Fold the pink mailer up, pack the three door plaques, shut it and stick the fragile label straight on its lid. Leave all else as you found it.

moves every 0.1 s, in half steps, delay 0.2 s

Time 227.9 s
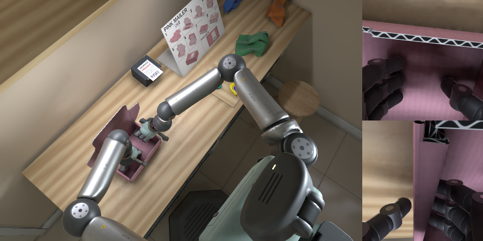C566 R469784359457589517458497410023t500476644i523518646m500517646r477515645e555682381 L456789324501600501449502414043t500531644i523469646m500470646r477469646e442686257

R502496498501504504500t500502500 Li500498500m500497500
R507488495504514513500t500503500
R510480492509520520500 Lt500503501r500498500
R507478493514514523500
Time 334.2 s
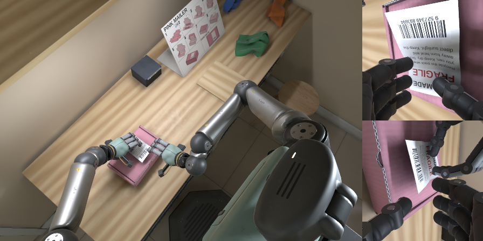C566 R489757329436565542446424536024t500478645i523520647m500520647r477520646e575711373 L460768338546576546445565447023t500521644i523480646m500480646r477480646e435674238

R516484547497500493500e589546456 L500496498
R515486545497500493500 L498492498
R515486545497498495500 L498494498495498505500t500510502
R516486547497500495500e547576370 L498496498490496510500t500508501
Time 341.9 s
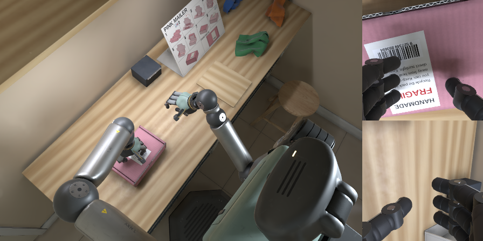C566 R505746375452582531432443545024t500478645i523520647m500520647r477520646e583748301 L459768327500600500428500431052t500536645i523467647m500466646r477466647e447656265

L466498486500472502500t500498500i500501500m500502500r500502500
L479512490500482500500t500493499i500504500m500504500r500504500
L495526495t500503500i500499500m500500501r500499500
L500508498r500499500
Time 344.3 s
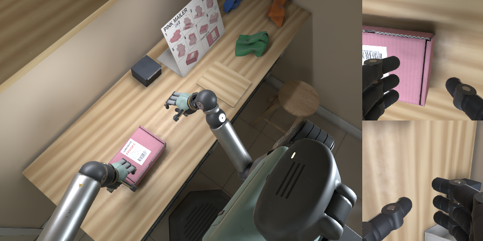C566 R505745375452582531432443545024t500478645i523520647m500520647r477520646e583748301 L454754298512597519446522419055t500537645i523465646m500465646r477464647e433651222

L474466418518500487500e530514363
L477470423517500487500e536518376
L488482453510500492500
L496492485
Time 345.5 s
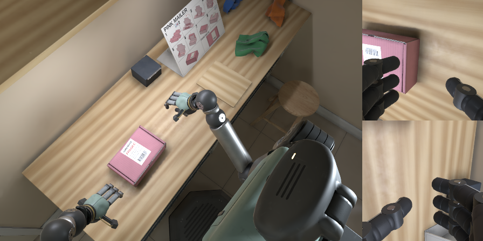C566 R505745375452582531432443545024t500478645i523520647m500520647r477520646e583748301 L446745276523590536450543425055t500537645i523465646m500465646r477464647e440655179

hold
hold
hold
hold
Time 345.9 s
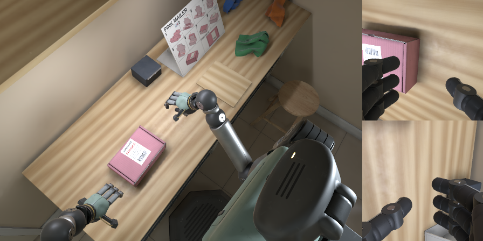C566 R505745375452582531432443545024t500478645i523520647m500520647r477520646e583748301 L446745276523590536450543425055t500537645i523465646m500465646r477464647e440655180

hold
hold
hold
hold
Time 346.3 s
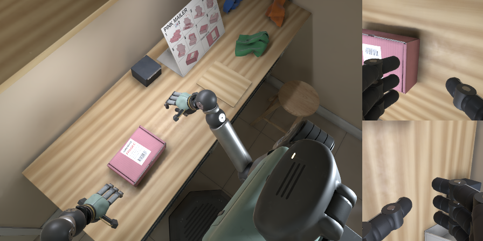C566 R505745375452582531432443545024t500478645i523520647m500520647r477520646e583748301 L446745276523590536450543425055t500537645i523465646m500465646r477464647e440655180

done
